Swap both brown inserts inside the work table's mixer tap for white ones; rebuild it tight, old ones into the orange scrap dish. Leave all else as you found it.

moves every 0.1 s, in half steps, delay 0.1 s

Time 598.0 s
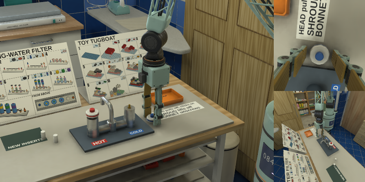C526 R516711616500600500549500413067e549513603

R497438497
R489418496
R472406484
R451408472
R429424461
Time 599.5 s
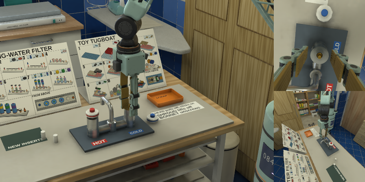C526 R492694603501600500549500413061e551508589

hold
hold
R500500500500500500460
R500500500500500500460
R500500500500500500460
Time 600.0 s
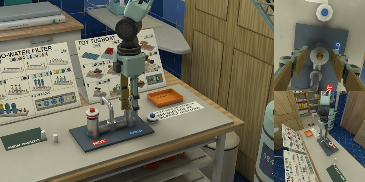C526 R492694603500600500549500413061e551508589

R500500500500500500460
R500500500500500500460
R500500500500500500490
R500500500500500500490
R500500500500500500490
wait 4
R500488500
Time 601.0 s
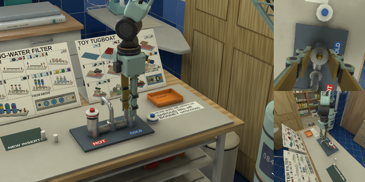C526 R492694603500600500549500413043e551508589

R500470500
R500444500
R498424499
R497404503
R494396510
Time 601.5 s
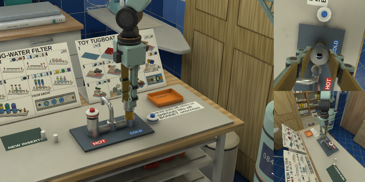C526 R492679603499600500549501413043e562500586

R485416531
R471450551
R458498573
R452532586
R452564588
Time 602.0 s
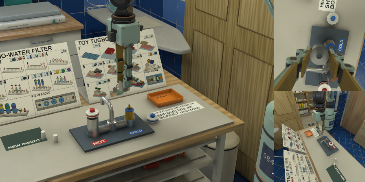C526 R484669617501600499549499413043e562501592

R455578579
R463594565
R472602553
R481604536
R489596522
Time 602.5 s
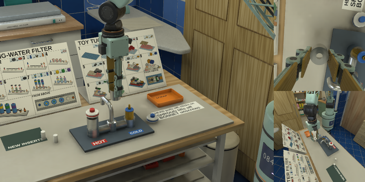C526 R476692632502600499549498413043e545517605

R496580509
R500560504
R502538501
R500524500
R500512500
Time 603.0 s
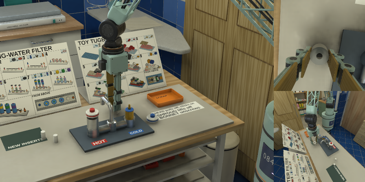C526 R475706633500600500549500413043e538525609

hold
hold
R500502500500500500518
hold
hold
hold
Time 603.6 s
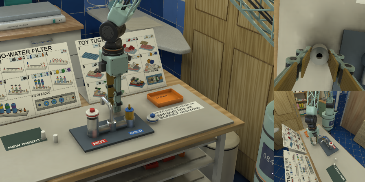C526 R475707633500600500549500413054e538525609

hold
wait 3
R500486500
R500468500500500500488
R501440498
R503420493
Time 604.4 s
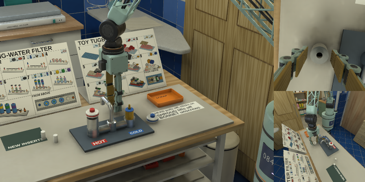C526 R475702633500600500549500413062e541522607

R510406480
R521404463
R533426440
R545450419
R552480409
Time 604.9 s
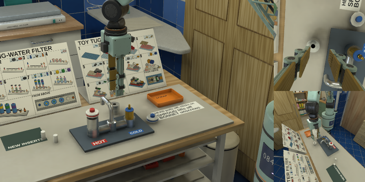C526 R480681624499600501549501413050e555507597

R552496407
R547512415
R538524431
R523544458
R509560482
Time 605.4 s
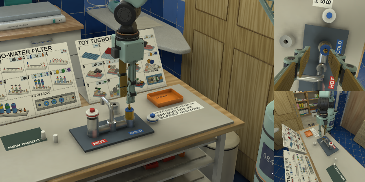C526 R491682604499600502549502413050e558503586

R501564496
R500556500
R502538501
R500526500
R500512500
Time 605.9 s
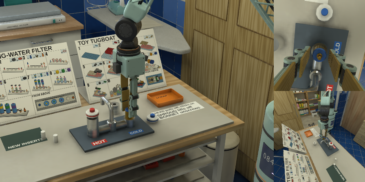C526 R492696603500600500549500413050e549509589

hold
hold
R503498499500500500460
R500500500500500500460
R500500500500500500460
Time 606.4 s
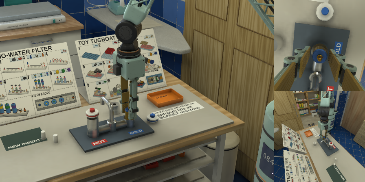C526 R492697603500600500549500413042e549510589

R500500500500500500465
hold
hold
hold
hold
R500498500500484500500
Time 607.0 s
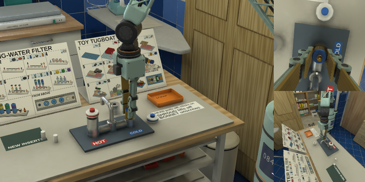C526 R492697603500600500549500413034e549510589

R500496500500466500500
R500496500500442500500
R500496500500424500500
R499496502500414500500
R499496502500414500500
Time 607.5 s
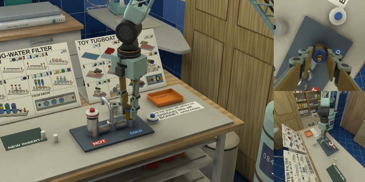C526 R492697602500600500586500448034e549510589

R499496502500416500500
R497496501500416500500
R497496501500414500500
R497496501500414500500
R497496501500416500500
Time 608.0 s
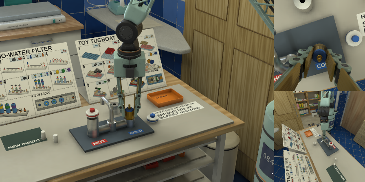C526 R492697602500600500598500522034e549510589

R497496503500416500500
R497496503500416500500
R496496500502414501500
R496496500501416503500
R496496500501416503500
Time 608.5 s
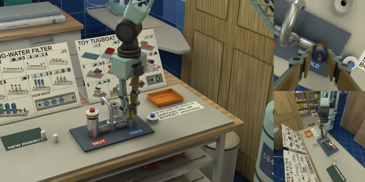C526 R493697603500600500556500583034e549510589

R496496500500416500500
R496496500499414502500
R494496500499414502500
R494496500501416503500
R494496500499416502500
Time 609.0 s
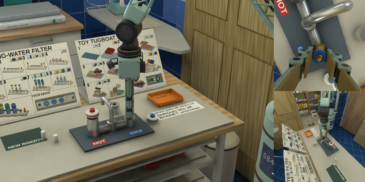C526 R493696603501600500484500599034e549510589

R494496498499416502500
R494496498499416502500
R494496498499414502500
R494496498499414502500
R494496498499414502500
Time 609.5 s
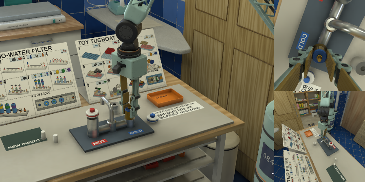C526 R493696603501600501420500560034e549510589

R494496498499416502500
R497496497497416501500
R497496497497416501500
R497496497497416501500
R497496497500416500500
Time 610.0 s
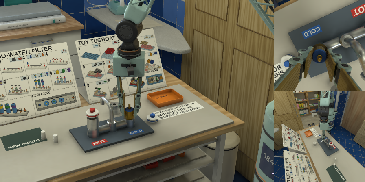C526 R492696603500600500401500490034e549509589

R497496497500414500500
R497496497500414500500
R497496497500416500500
R499496497500416500500
R499496497500422500500
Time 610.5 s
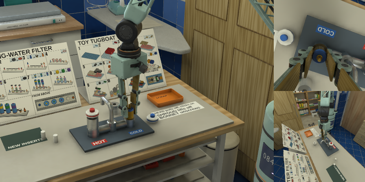C526 R492696603500600500435500424034e549509589

R499496497500448500500
hold
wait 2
R499496497500502500512
hold
hold
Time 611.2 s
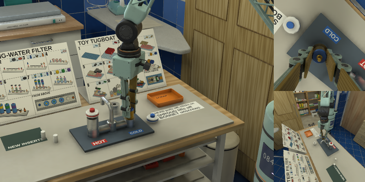C526 R492696603500600500454500411034e549509589

hold
hold
hold
R502500501500518500500
R500500500500550500500
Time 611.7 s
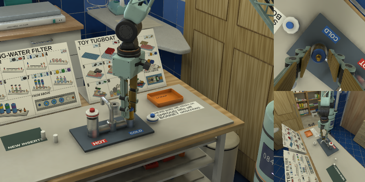C526 R492696603500600500453500412046e550509589

R500500500500574500500
R500500500500582500500
R500500500500584500500
R500500500500584500500
R500500500500584500500
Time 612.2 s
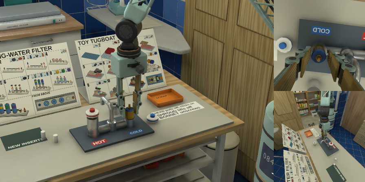C526 R492696603500600500406500467046e550509589

R500500500500584500500
R500500500500584500500
R500502500500584500500
R500502500500584500500
R500500500500584500500
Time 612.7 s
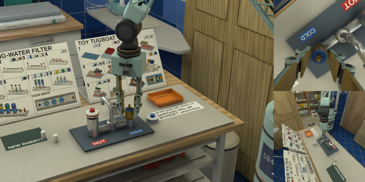C526 R492696603500600500408500540046e549509589

R500500500500584500500
R500500500500584500500
R500500500500582500500
R500500500500582500500
R500500500500584500500
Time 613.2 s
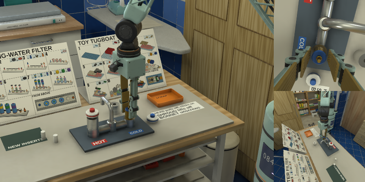C526 R492696603500600500460500592046e550509589

R500502500500584500500
R500500500500584500500
R500500500500584500500
R500500500500584500500
R500500500500584500500
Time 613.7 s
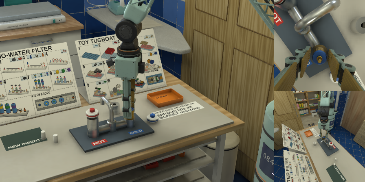C526 R492696603500600500534500594046e549509589

R500500500500584500500
R500500500500582500500
R500500500500582500500
R500500500500584500500
R500500500500584500500
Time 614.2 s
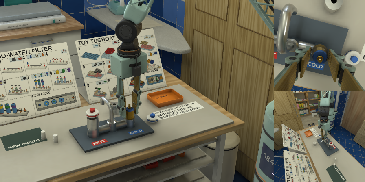C526 R492696603500600500589500546046e549509589

R500502500500584500500
R500502500500584500500
R500500500500584500500
R500500500500584500500
R500500500500584500500
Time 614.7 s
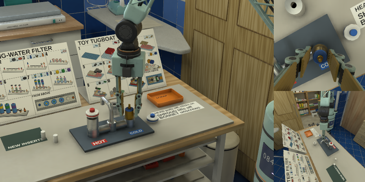C526 R492696603500600500596500473046e549509589

R500500500500582500500
R500500500500582500500
R500500500500584500500
R500502500500582500500
R500500500500556500500
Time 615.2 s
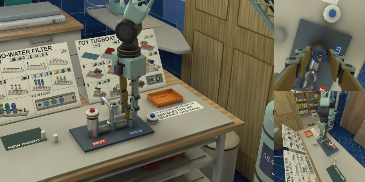C526 R492696603500600500552500415046e549510589

R500500500500524500500
hold
R500500500500500500460
R500500500500500500460
R500500500500500500460
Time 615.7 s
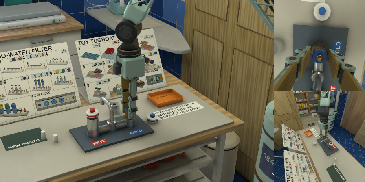C526 R492696603500600500542500409046e549510589

R500500500500498500460
R500500500500498500490
R500500500500500500490
R500500500500500500490
hold
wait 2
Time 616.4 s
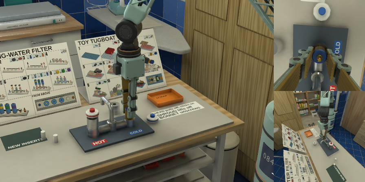C526 R492696603500600500543500410033e549509589

hold
R499498502500484500500
R499496502500466500500
R499496502500444500500
R499496502500426500500
R499496502500414500500
